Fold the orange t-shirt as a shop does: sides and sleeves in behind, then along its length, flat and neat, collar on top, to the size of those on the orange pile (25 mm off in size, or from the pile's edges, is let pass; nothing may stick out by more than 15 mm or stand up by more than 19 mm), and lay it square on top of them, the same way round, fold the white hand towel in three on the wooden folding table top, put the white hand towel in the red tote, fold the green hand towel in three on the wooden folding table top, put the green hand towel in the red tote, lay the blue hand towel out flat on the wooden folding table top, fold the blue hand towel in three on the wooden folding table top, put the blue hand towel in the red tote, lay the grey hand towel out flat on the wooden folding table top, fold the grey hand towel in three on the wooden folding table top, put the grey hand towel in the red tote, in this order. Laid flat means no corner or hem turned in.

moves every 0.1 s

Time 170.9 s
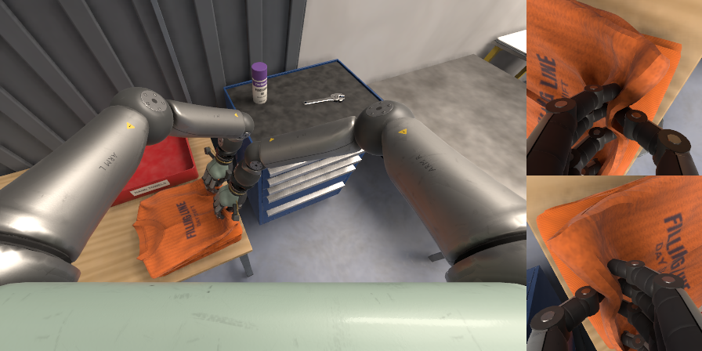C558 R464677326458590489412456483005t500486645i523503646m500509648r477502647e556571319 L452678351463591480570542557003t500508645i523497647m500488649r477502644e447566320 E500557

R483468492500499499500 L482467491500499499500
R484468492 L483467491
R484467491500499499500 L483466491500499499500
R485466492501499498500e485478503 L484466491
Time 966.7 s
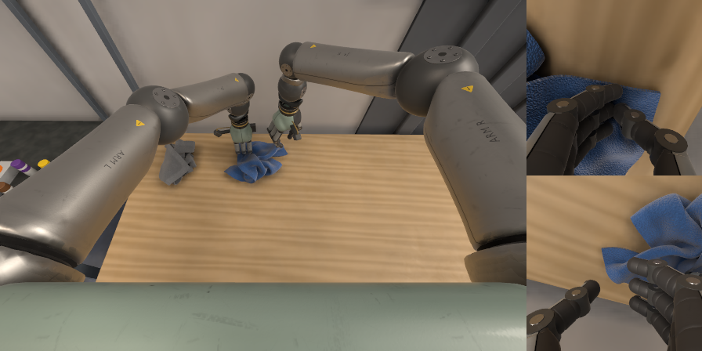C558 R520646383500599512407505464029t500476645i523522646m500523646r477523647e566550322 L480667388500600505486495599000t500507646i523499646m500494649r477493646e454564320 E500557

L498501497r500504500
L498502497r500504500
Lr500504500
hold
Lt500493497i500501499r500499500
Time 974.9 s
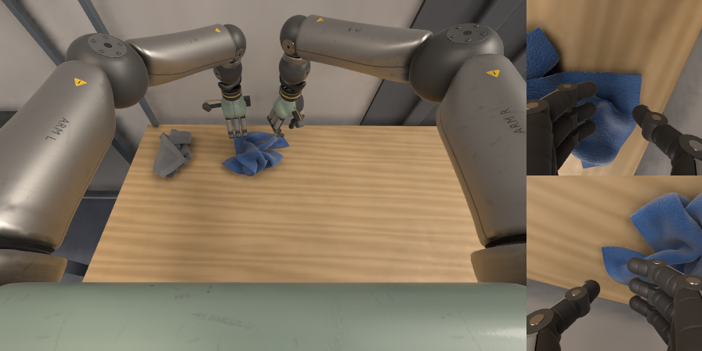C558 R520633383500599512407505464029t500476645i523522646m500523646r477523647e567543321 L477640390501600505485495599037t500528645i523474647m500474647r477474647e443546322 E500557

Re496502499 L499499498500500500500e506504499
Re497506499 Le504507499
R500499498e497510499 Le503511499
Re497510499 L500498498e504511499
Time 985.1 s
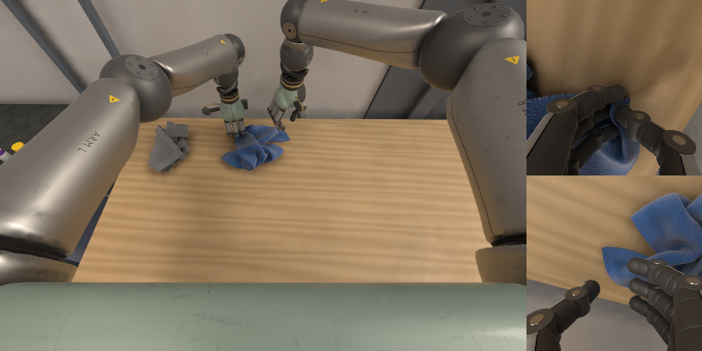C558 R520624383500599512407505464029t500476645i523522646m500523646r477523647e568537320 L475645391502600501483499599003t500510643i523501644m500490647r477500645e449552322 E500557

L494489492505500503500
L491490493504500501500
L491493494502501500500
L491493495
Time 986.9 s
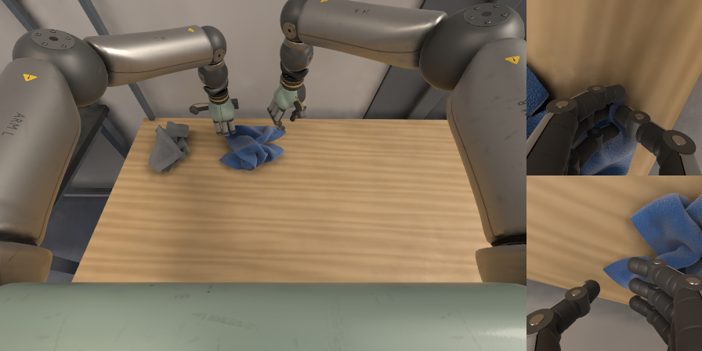C558 R520624383500599512407505464029t500476645i523522646m500523646r477523647e568537320 L467639387500600510485491598003t500510643i523501644m500490647r477500645e429544321 E500557

R500502500499498500500t500498500i500503500m500502500r500502500
R499506501499495501500e491501501
R497510502499493501500e488501501
R497512503498491501500e488505501
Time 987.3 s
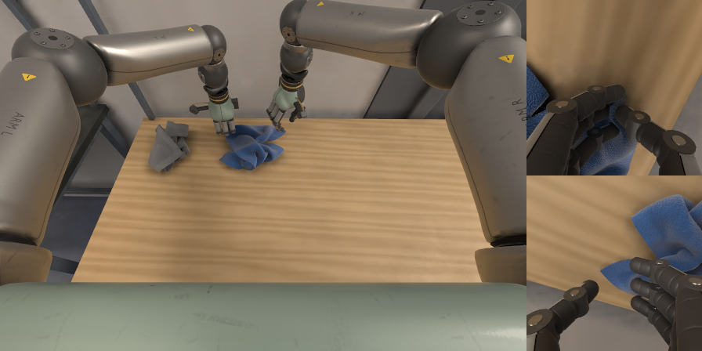C558 R519627384499599511409503458033t500474645i523524646m500524646r477524647e566537321 L467639387500600510485491598003t500510643i523501644m500490647r477500645e429544321 E500557

R497514503498491501500e485509502
R498515503498491501500
R497514504498490501500
R497514504498490501500
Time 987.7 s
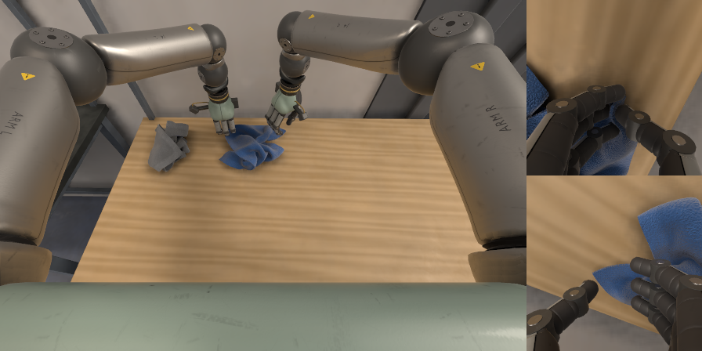C558 R518633386496600506416500445033t500474645i523525646m500525646r477524647e560540321 L467638387500600510485490598003t500510643i523501644m500490647r477500645e428544321 E500557

R497514503498490501500
R497515502498491501500
R499515501499495500500
R500515500500498500500
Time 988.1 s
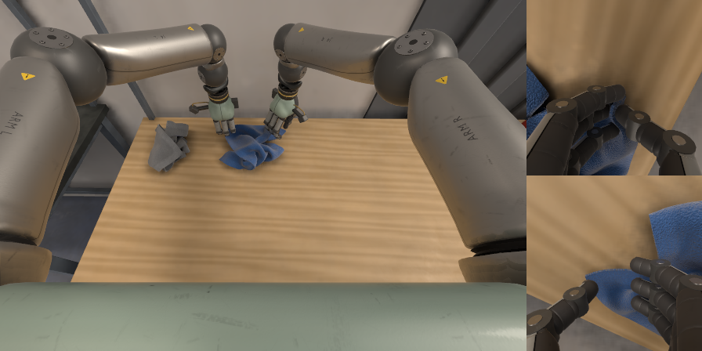C558 R517640388494600503424497436033t500474645i523525646m500525646r477524647e554545321 L468638387500600510485491598003t500510643i523501644m500490647r477500645e429544321 E500557

R498513501
R496509504
R494506505
R495502504
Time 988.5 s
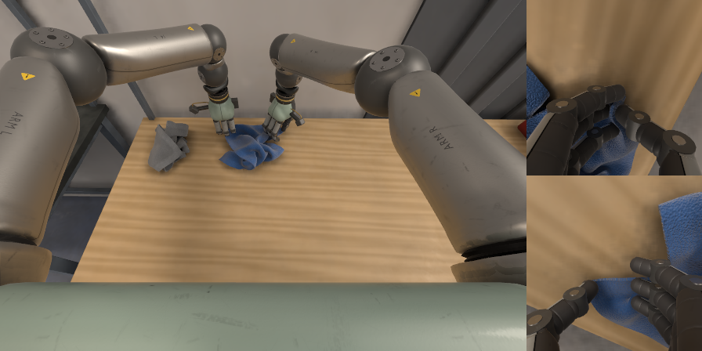C558 R515644390494600503424497435033t500474645i523525646m500525646r477524647e547550321 L467638387500600510485490598003t500510643i523501644m500490647r477500645e428544321 E500557

R497500501
hold
hold
hold
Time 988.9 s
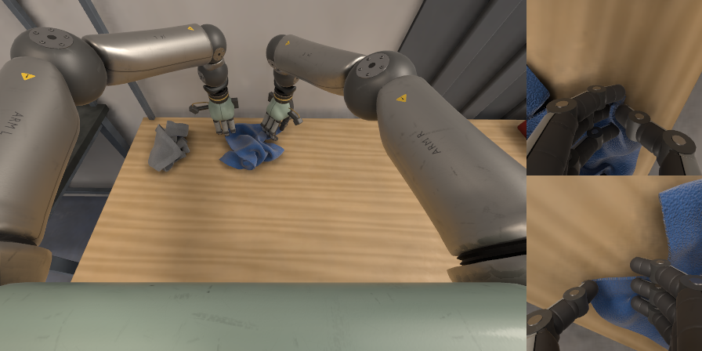C558 R514645391494600503424497435033t500474645i523525646m500525646r477524647e545551321 L468638387500600510485490598003t500510643i523501644m500490647r477500645e429544321 E500557

hold
hold
R502500497
R503500497
hold
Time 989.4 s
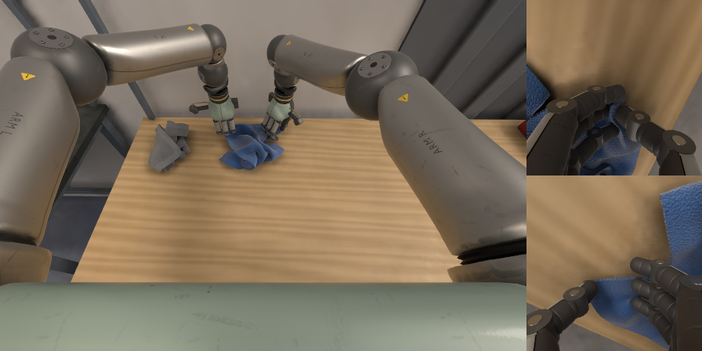C558 R514645391494600503424497435033t500474645i523525646m500525646r477524647e545551321 L468638387500600510485491598003t500510643i523501644m500490647r477500645e429544321 E500557

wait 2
R501500497
R501501497
hold
R501501497
Rr500501500
R501501497
hold
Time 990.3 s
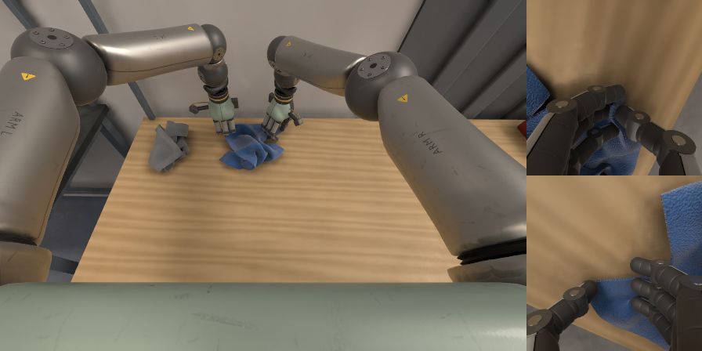C558 R514645391494600503424497435033t500474645i523525646m500525646r477525646e545551321 L468638387500600510485490598003t500510643i523501644m500490647r477500645e429544321 E500557

R501502497
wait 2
R501499497r500501501
R501497497500500500500
R501493497501501501500
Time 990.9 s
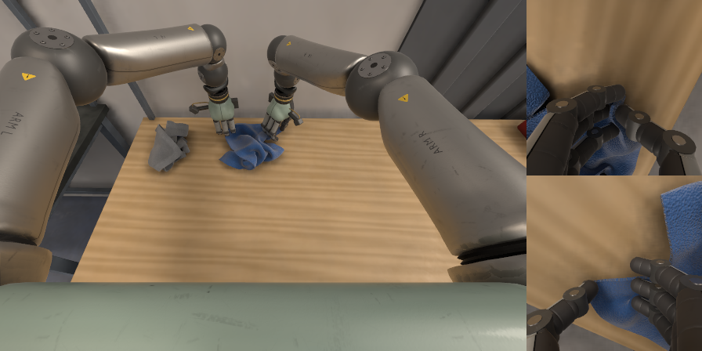C558 R514645391494600503424497435033t500474645i523525646m500525646r477525646e546551321 L468639387500600510485491598003t500510643i523501644m500490647r477500645e429544321 E500557

R501490497502501501500r500500501
R499493500
R496497503r500499500
R495501503
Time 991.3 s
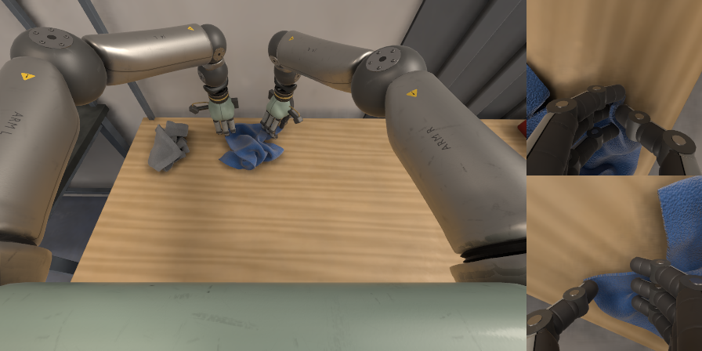C558 R513643392493600505423498436033t500474645i523525646m500525646r477525647e546550321 L467638387500600510485490598003t500510643i523501644m500490647r477500645e428544321 E500557

R497504501
R499506499
R501505498
hold
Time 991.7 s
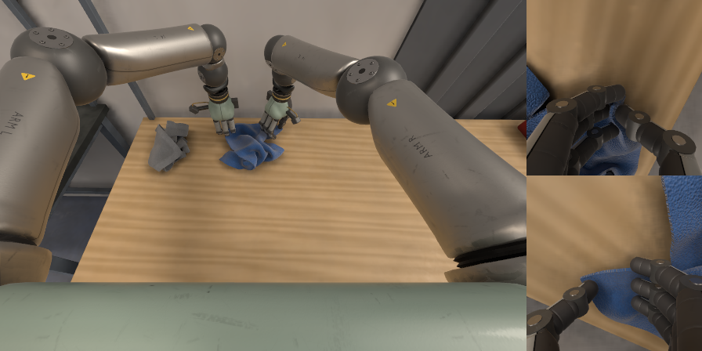C558 R512645393493600505423498436033t500474645i523525646m500525646r477525647e542553320 L468638387500600510485491598003t500510643i523501644m500490647r477500645e429544321 E500557

hold
hold
hold
R501501497
R501502497
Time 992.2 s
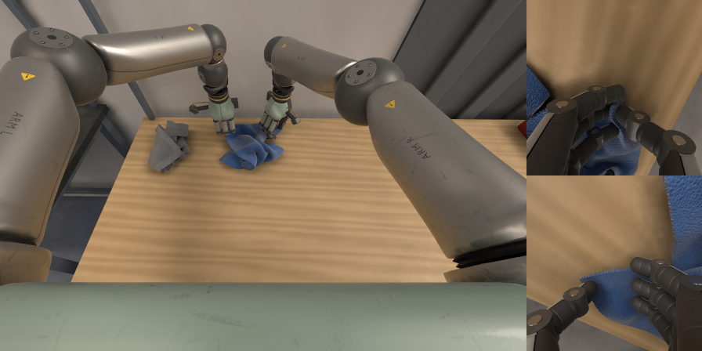C558 R512645393493600505423498436033t500474645i523525646m500525646r477525647e541553320 L467638387500600510485490598003t500510643i523501644m500490647r477500645e429544321 E500557

R501502496
R501502496500500501500t500499500
hold
R501502497m500500501
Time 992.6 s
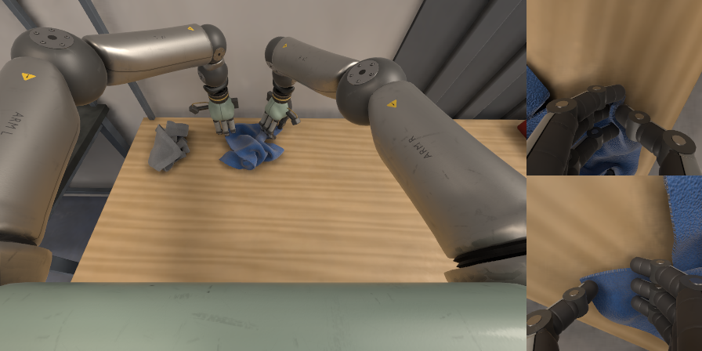C558 R512646393493600505423498436033t500474645i523525646m500525646r477524647e542553320 L467638387500600510485490598003t500510643i523501644m500490647r477500645e429544321 E500557

Rr500500499
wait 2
Rt500503500i500497500m500496500r500496500
Rt500504500i500496500m500494499
R501503496i500496500
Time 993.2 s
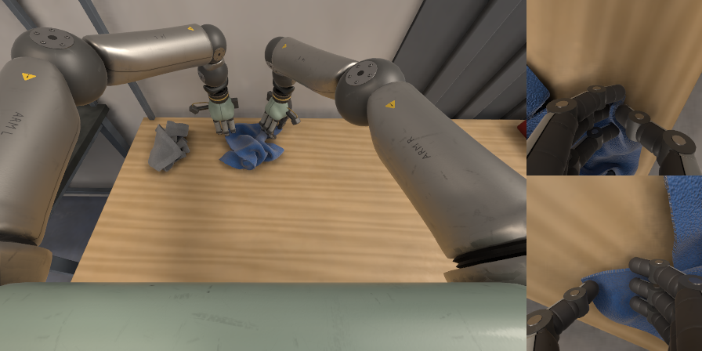C558 R512646394493600505423497436029t500476645i523523646m500522647r477522646e542553320 L468638387500600510485490598003t500510643i523501644m500490647r477500645e429544322 E500557

Rt500504500i500496500m500495500r500496500
R501502496t500504500i500496500m500496500r500496500
Ri500496500m500496500r500496500
Rt500504500i500496500m500495500r500496500
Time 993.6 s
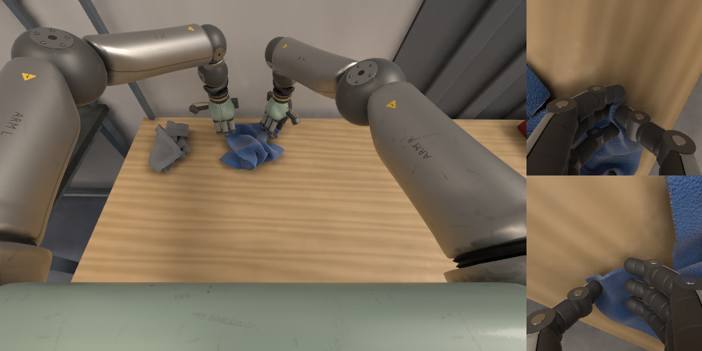C558 R512646394493600505423498436020t500479644i523518646m500517646r477517646e542553320 L468638387500600510485490598003t500510643i523501644m500490647r477500645e429544321 E500557

Ri500496500r500496500
Rt500504500i500496500m500496500r500496500
R500503496i500496500m500495500r500496500
Rt500504500i500496500r500496500
R501502496i500496500m500496500r500495500
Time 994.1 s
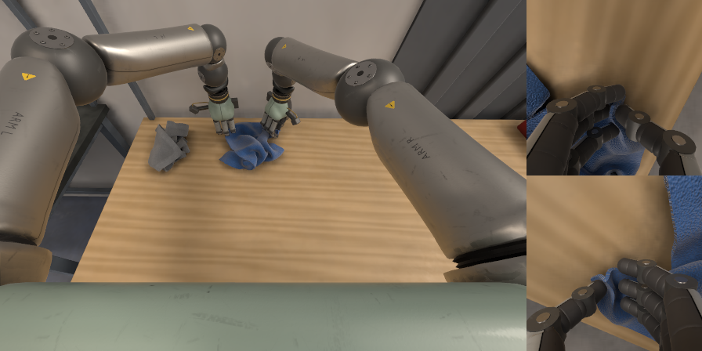C558 R512646394492600505423497436011t500483644i523513646m500512646r477513646e542554320 L468638387500600510485490598003t500510643i523501644m500490647r477500645e429544322 E500557

Rt500503501i500496500m500496500r500495500
Rt500503501i500496500m500496500r500495500
R501503496t500504500i500496500m500495500r500495500
R501503496t500505500i500495500m500495500r500495500
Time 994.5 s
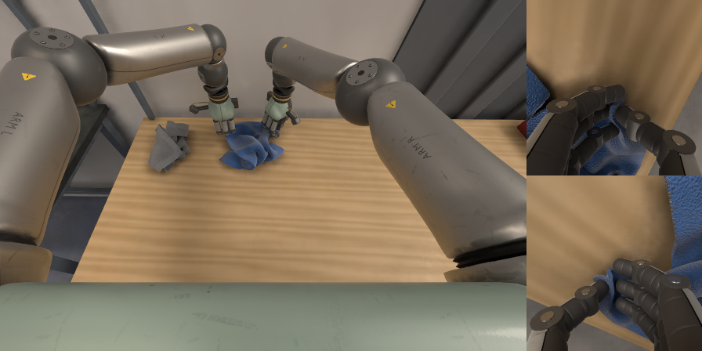C558 R512645394492600505423498436007t500486645i523508646m500510647r477507647e542553320 L467638388500600510485490598003t500510643i523501644m500490647r477500645e429544322 E500557

Rt500501500i500495500m500494500r500495500
R501503496i500495500m500499499r500494500
R501503496i500495500
Rt500505498i500499499m500496498r500499499
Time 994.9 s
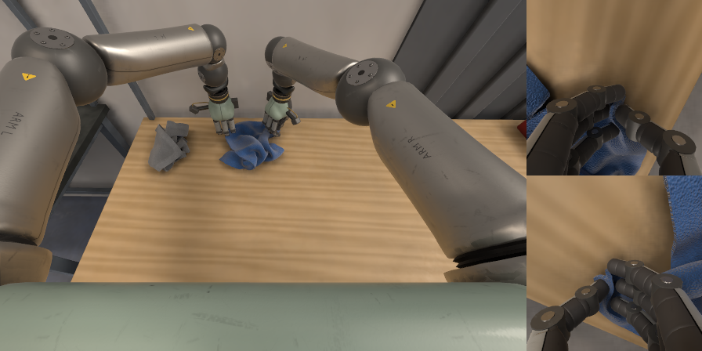C558 R512645394492600505423497436006t500486645i523502647m500509647r477502647e542553320 L468638388500600510485490598003t500510643i523501644m500490647r477500645e429544322 E500557

R501502496t500509497i500498498m500493498r500498498
R501502496t500512495i500497497m500491497r500496497
Ri500497498m500491497
hold
hold
R501503496i500499500
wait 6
R501502496
hold
hold
R501503496
hold
hold
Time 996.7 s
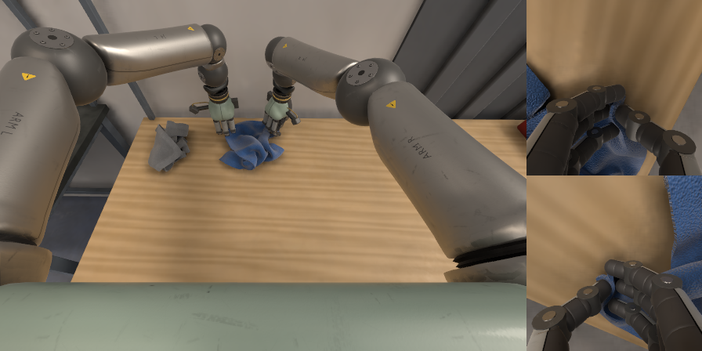C558 R512645394492600505423497436004t500488644i523500645m500509647r477499645e542553320 L468638387500600510485490598003t500510643i523501644m500490647r477500645e429544321 E500557

hold
R501502496
hold
R501503496
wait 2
R502498494501497499500 L500496498
R502492491501495497500 L500493497
R503486490502492496500 L500491497
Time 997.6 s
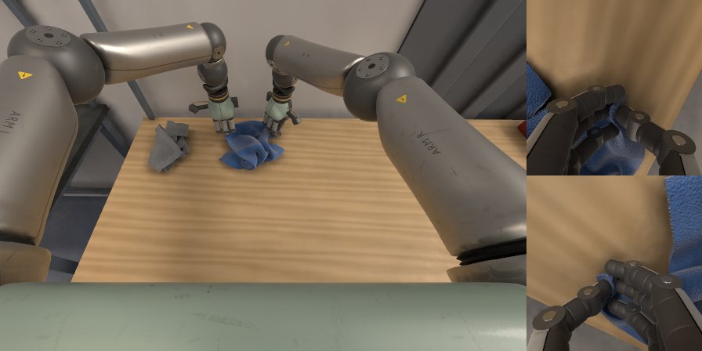C558 R513644392494600505426499433003t500489644i523500645m500509647r477499645e545551320 L467637387500600510485491598003t500510643i523501644m500490647r477500645e428543321 E500557

R503481489503490496500 L499489496501501500500
R505481488502488496500 L499488494501503500500
R505483488501487497500 L500488494500504500500
R506483490501487498500 L500488494499504501500
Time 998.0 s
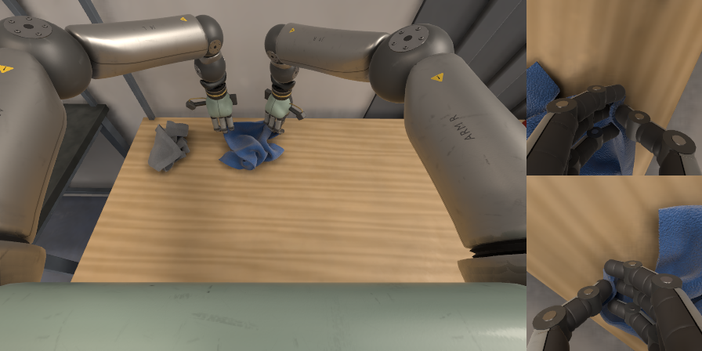C558 R514637388499600508439506421003t500489644i523500645m500509647r477499644e553542321 L467633386500599510489490599002t500510643i523501644m500490647r477500645e425540320 E500557

R506483490501488498500 L499488493500505501500
R506484490501488498500r500499500 L500488493500505500500
R505484489500487498500 L499488493500505500500
R505483489500487498500 L499488492500505501500
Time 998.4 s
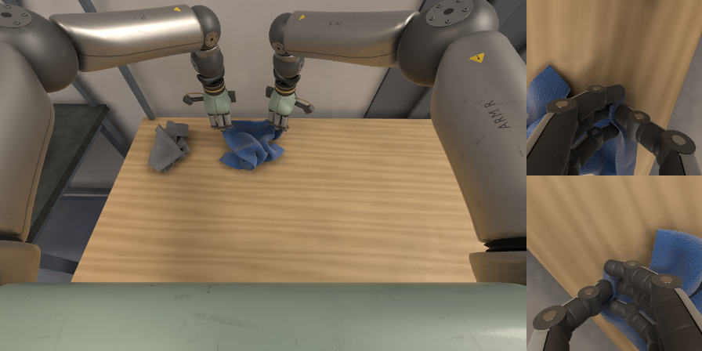C558 R516630384500600509455508411003t500489644i523500645m500509647r477499645e559535320 L467628383500600510496490599002t500510643i523501644m500490647r477500645e423537319 E500557

R506483489501487498500 L499487492500504501500
R505483489500487499500 L500485491e499485497
R504483488499487499500 L500484490499501500500e499482496
R504483488499487499500 L500483490e500486497
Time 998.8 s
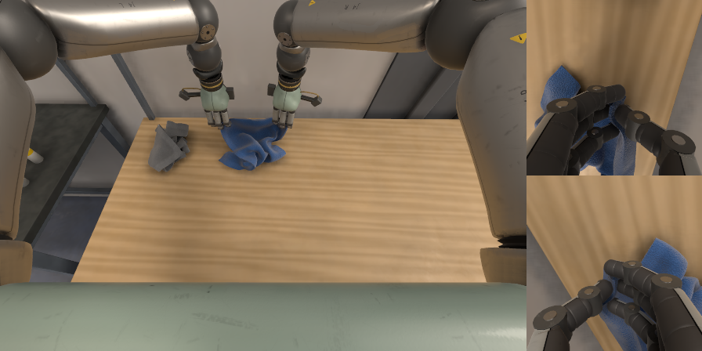C558 R518624380500600509471509405003t500489644i523500645m500509647r477498645e564528319 L466623380500600510500490600002t500509643i523501644m500490647r477500645e421530318 E500557

R504483488499487499500 L500484489e499489497
R504484488499488499500 L500484490499500500500e499487496
R503485488500488499500 L500485490e501485496
R503487490500490499500 L500486491499500500500e501488497
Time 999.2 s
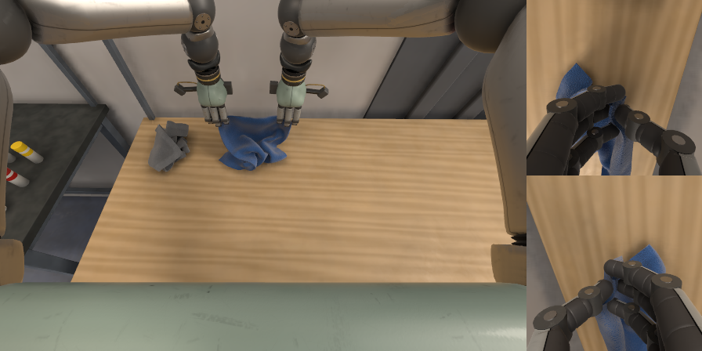C558 R520616375500600508493508401002t500490644i523500645m500510647r477498645e568521317 L466615376500600509500491600002t500509643i523501644m500490647r477500645e419524316 E500557

R503489492499492499500 L500488492e501493498
R501494495
R500497498500499500500 L500498498
hold
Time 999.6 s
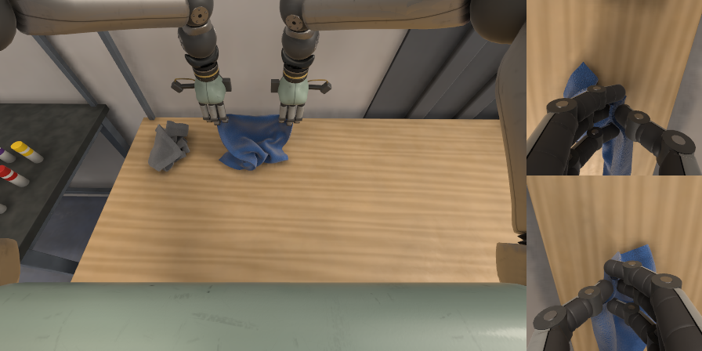C558 R520614373500600508500508400002t500490644i523500645m500510648r477498645e569519316 L466612374500600508500492600002t500509643i523501644m500490647r477500645e418521315 E500557

hold
hold
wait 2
R500499500
hold
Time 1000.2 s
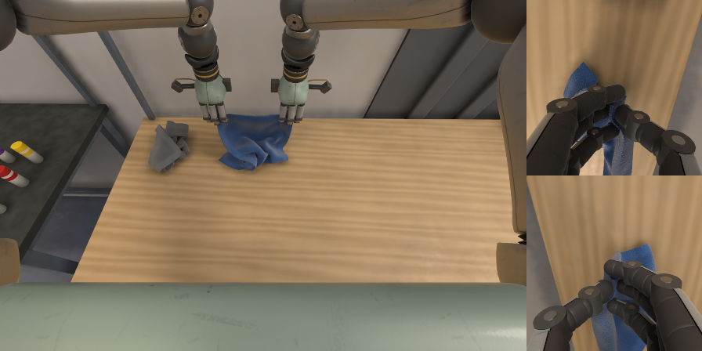C558 R520613373500600508500508400002t500490644i523500645m500510648r477498645e569519316 L466612374500600508501492600002t500509643i523501644m500490647r477500645e418521315 E500557

hold
hold
hold
hold
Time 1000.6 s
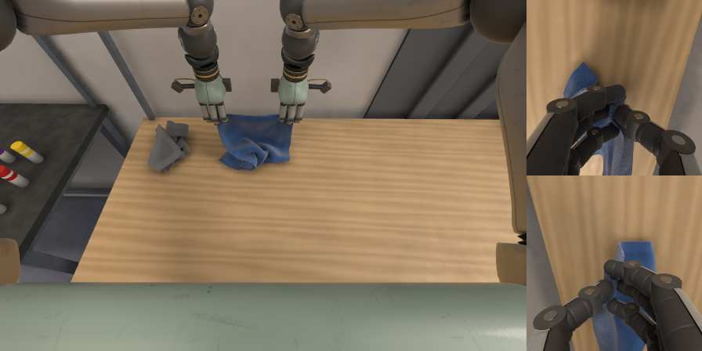C558 R520613374500600508500508400002t500490644i523500645m500510648r477498645e569519316 L466612374500600508501492600002t500509643i523501644m500490647r477500645e418521315 E500557

hold
hold
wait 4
R502490494 L501490494
R503480489 L502480490e501485495
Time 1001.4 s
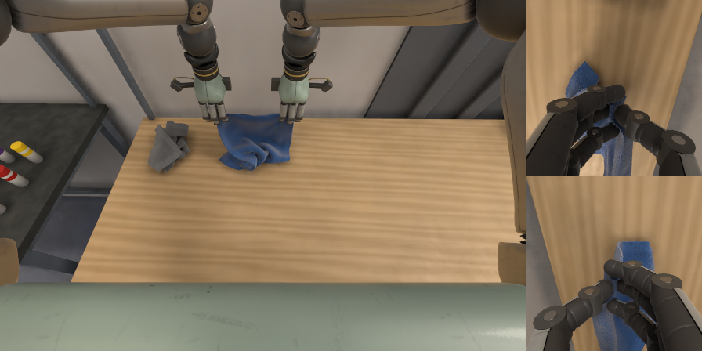C558 R520611372500600508500508400002t500490644i523500645m500510648r477498645e570518315 L467610373500600508500492600002t500509643i523501644m500490647r477500645e418521314 E500557

R504471486499500500500 L502472486499500500500e502478492
R504468484 L502469483498500500500e502478491
R504467482498500500500 L502468482498500500500e502475488
R504465481e505476487 L501467481e501474487
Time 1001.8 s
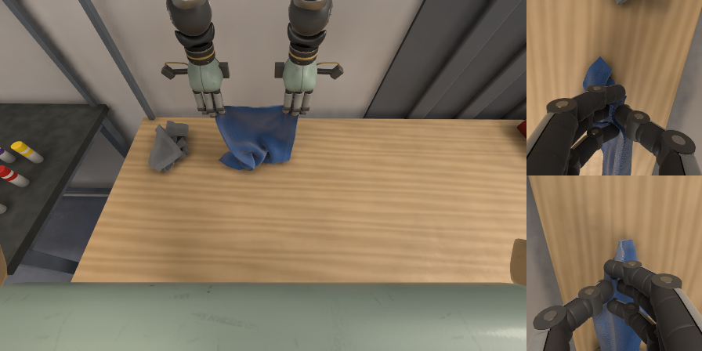C558 R522597366500600506500506400002t500490644i523500645m500510648r477498645e574510311 L467597366500600506501494600002t500509643i523501644m500489647r477500645e417510309 E500557

R504464480498500500500e503472484 L501465479498500500500e500475485
R502465478e502475484 L501465477498500500500e501474483
R501466476498500500500e501474482 L500466477498500500500e500476483
R501467476498500500500e500475481 L500467477e501476482
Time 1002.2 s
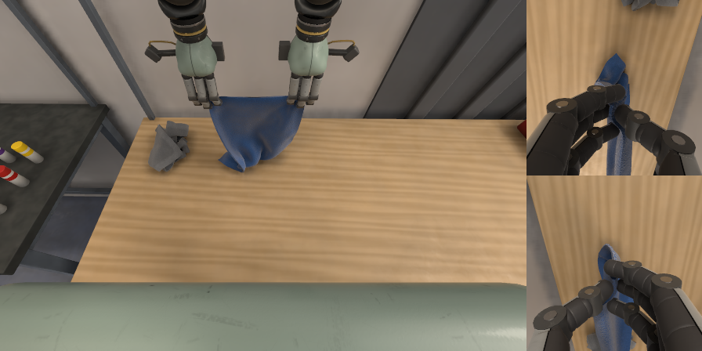C558 R523582356500600504500504400002t500490644i523500645m500510648r477498645e576498303 L467582357500600504501496600002t500509643i523501644m500489647r477500645e416498302 E500557

R500467476498500500500e500477481 L500467476498500500500e502475480
R500468476498500500500e498476479 L500468476e502478480
R500469477e498478480 L500469477498500500500e503478479
R500470478498500500500e499483483 L500471478e504480480
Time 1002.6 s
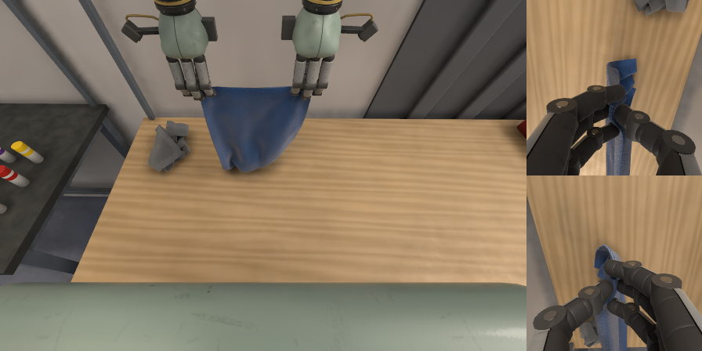C558 R523569347500600502500502400002t500490644i523500645m500510648r477498645e577487294 L467569347500600502501498600002t500509643i523501644m500489647r477500645e415488292 E500557

R500474481e498485484 L500474481498500500500
R501480485e496485484 L500479485
R500488491 L500488491
hold
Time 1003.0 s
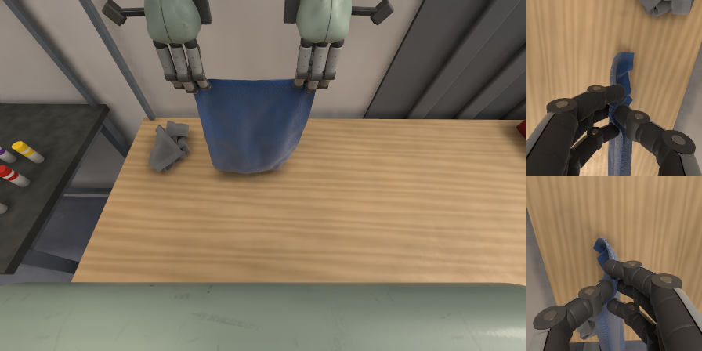C558 R522562342500600501499501400002t500490644i523500645m500510648r477498645e577481287 L467561342500600500501500600002t500509643i523501644m500489647r477500645e415483286 E500557

hold
R501500500 L501500500
hold
hold
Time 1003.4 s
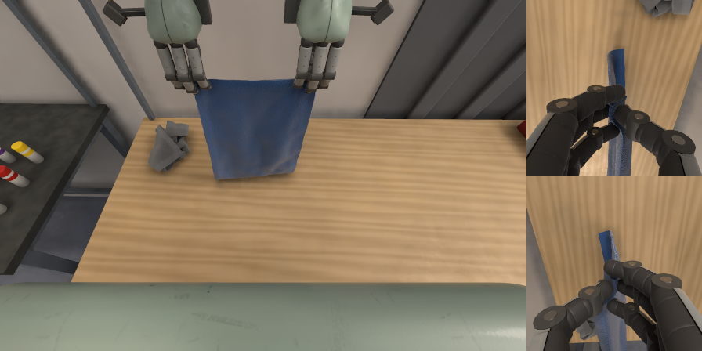C558 R523562342500600500499500400002t500490644i523500645m500510648r477498645e577481287 L468562342500600500501500600002t500509643i523501644m500489647r477500645e415483286 E500557

hold
L500498498
hold
L501499499
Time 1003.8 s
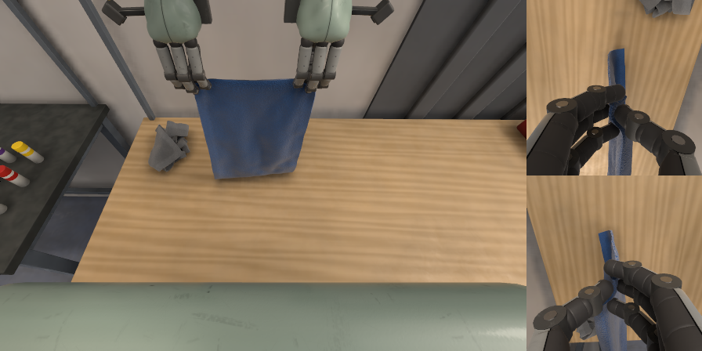C558 R523562342500600500499500400002t500490644i523500645m500510648r477498645e577481287 L468561342500600500501500600002t500509643i523501644m500489647r477500645e415483286 E500557

hold
hold
hold
R500498498 L500498499
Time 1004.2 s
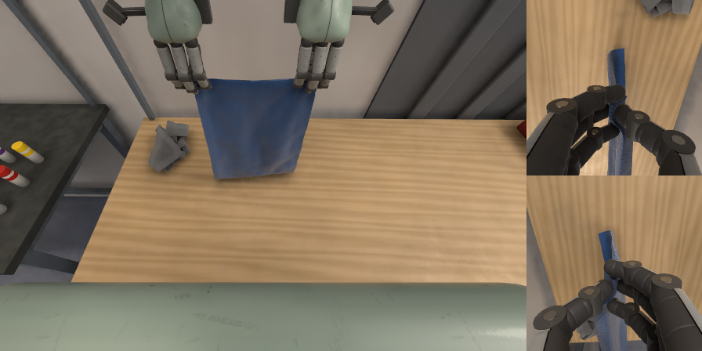C558 R523562342500600500499500400002t500490644i523500645m500510648r477498645e577481287 L468561342500600500501500600002t500509643i523501644m500489647r477500645e415483286 E500557

R500492499e497493501 L500492499e503493501
R500484499e497485501 L500484499e502485501
R500477498e497480501 L500477498e503480501
R500474498e496479500 L500474498e503479501
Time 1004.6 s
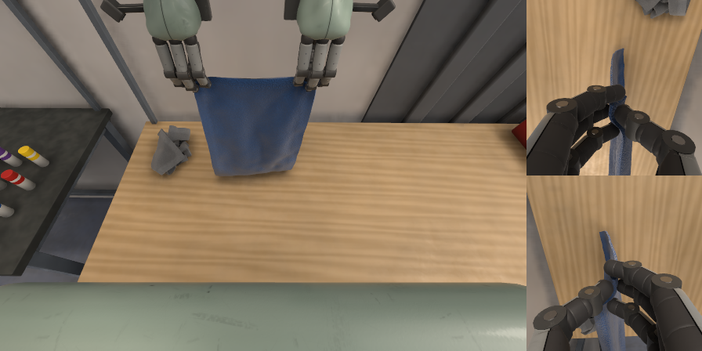C558 R523561342500600500499500400002t500490644i523500645m500510648r477498645e577481286 L468560342500600500501500600002t500509643i523501644m500489647r477500645e416482285 E500557

R500476498e496479501 L500476498e503479501
R501479499e497480502 L500479499e503480502
R501480499e498481502 L500480499e502481502
R500481499e498482503 L500481499e502481503
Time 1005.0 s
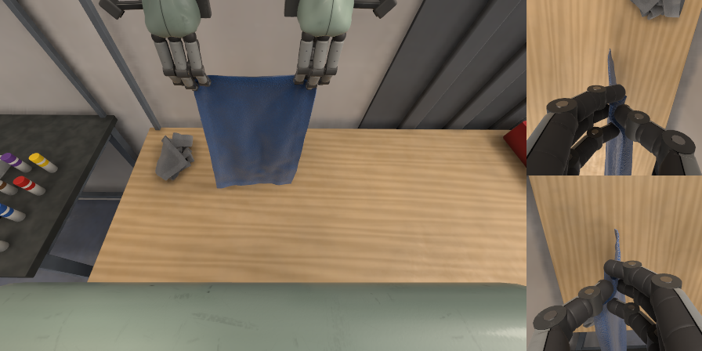C558 R523560342500600500499500400002t500490644i523500645m500510648r477498645e576482286 L468560342500600500501500600002t500509643i523501644m500489647r477500645e416483285 E500557

R500480498e498481503 L500480499e502481503
R500483498e499482504 L500483498e501482504
R500490498500500500500e500487504 L500490498e500487504
Le501495503
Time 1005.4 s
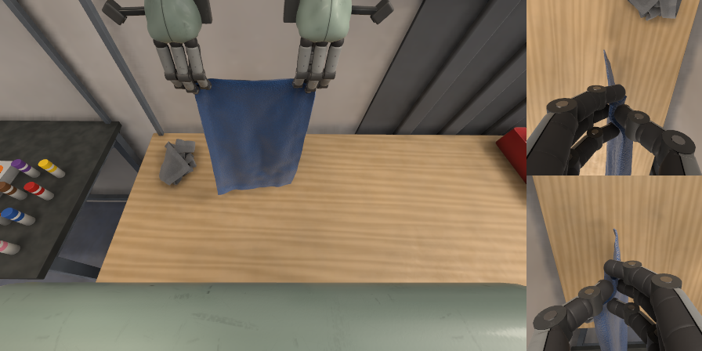C558 R522562341500600500499500400002t500490644i523500645m500510648r477498645e577482287 L468562342500600500501500600002t500509643i523501644m500489647r477500645e415483286 E500557

hold
hold
hold
L501498498
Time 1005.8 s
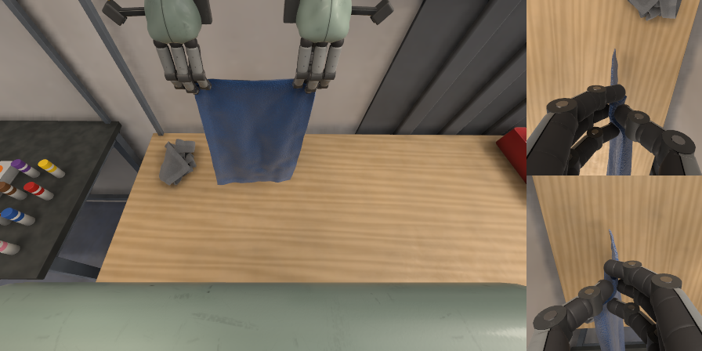C558 R522562341500600500499500400002t500490644i523500645m500510648r477498645e577481286 L468561342500600500501500600002t500509643i523501644m500489647r477500645e415482286 E500557

hold
hold
hold
hold
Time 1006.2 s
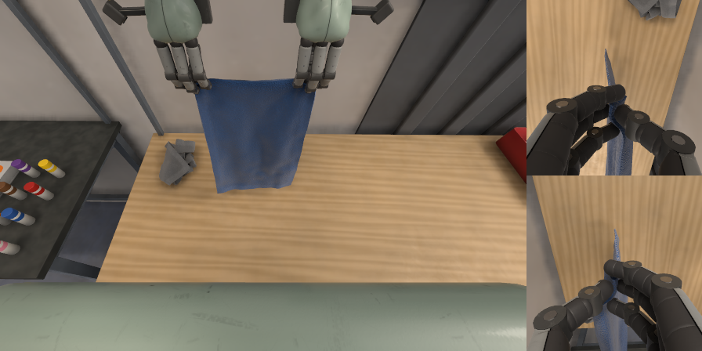C558 R523562341500600500499500400002t500490644i523500645m500510648r477498645e577481287 L468561342500600500501500600002t500509643i523501644m500489647r477500645e416482286 E500557

hold
hold
hold
hold
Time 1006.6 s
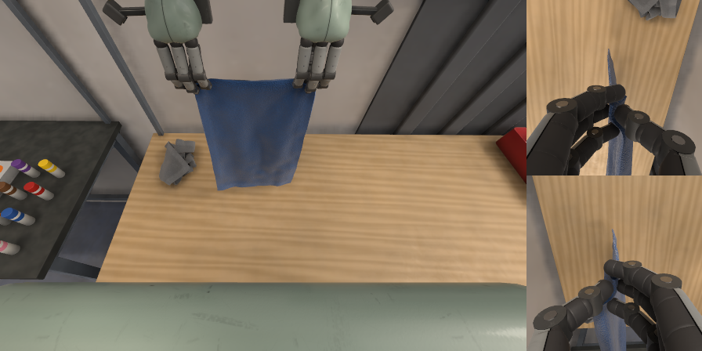C558 R522562341500600500499500400002t500490644i523500645m500510648r477498645e577481287 L468561342500600500501500600002t500509643i523501644m500489647r477500645e416482286 E500557

hold
hold
hold
hold
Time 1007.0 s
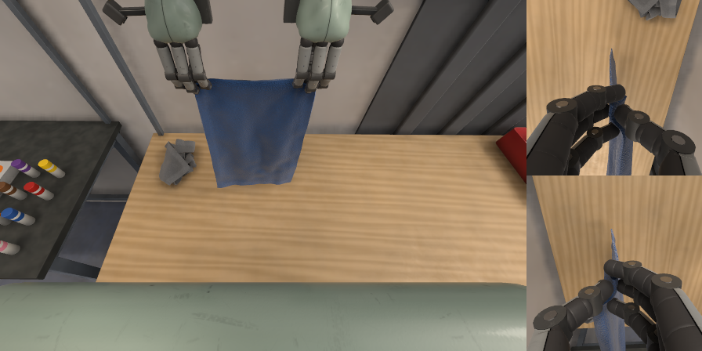C558 R522562341500600500499500400002t500490644i523500645m500510648r477498645e577481287 L468561342500600500501500600002t500509643i523501644m500489647r477500645e416482286 E500557

hold
hold
hold
hold
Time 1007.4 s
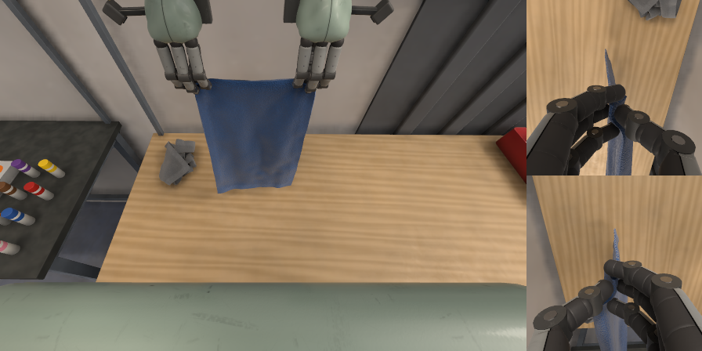C558 R522562341500600500499500400002t500490644i523500645m500510648r477498645e577481287 L468561342500600500501500600002t500509643i523501644m500489647r477500645e415482286 E500557

hold
hold
hold
hold
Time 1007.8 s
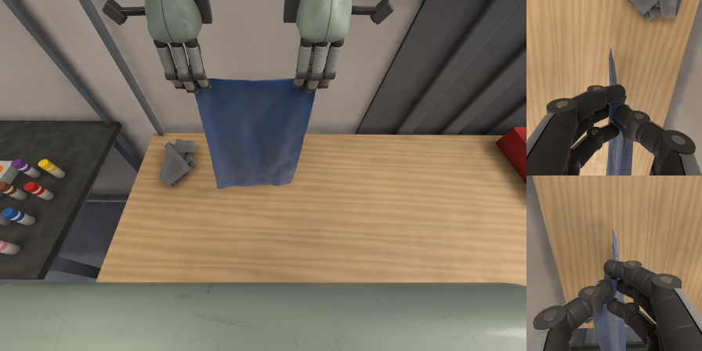C558 R522562341500600500499500400002t500490644i523500645m500510648r477498645e577481287 L468561342500600500501500600002t500509643i523501644m500489647r477500645e415482286 E500557

hold
hold
hold
hold
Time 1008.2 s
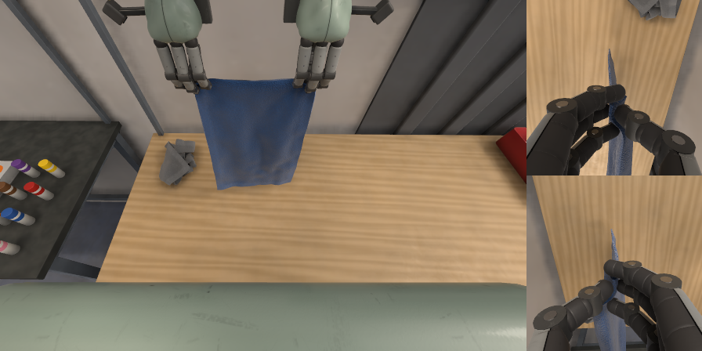C558 R522562341500600500499500400002t500490644i523500645m500510648r477498645e577481287 L468561342500600500501500600002t500509643i523501644m500489647r477500645e416482286 E500557

hold
hold
hold
hold
